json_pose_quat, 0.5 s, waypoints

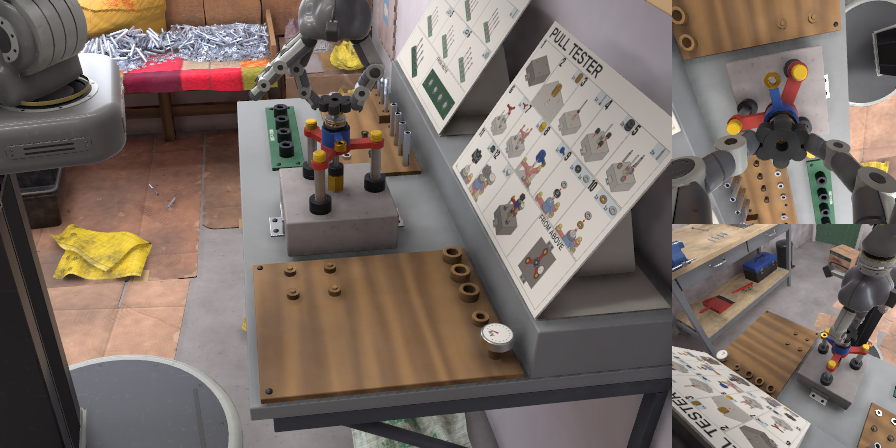R 504 -52 238, -2 0 -100, -94 35 2, 44, tips 0 -37 176, 30 124 158, 0 30 179, -30 124 157. Camera 220 -1124 716, 22 81 -55, 97 -26 0
{"arm": {"position": [0.504, -0.052, 0.238], "rotation": [0.009, 0.568, -0.823, -0.005], "gripper": 0.044, "thumb": [0.000, -0.037, 0.176], "index": [0.030, 0.124, 0.158], "middle": [0.000, 0.030, 0.179], "ring": [-0.030, 0.124, 0.157]}}

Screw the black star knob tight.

{"arm": {"position": [0.505, -0.051, 0.238], "rotation": [0.005, 0.214, -0.977, -0.008], "gripper": 0.028, "thumb": [0.000, -0.024, 0.173], "index": [0.030, 0.109, 0.169], "middle": [0.000, 0.011, 0.172], "ring": [-0.030, 0.110, 0.169]}}
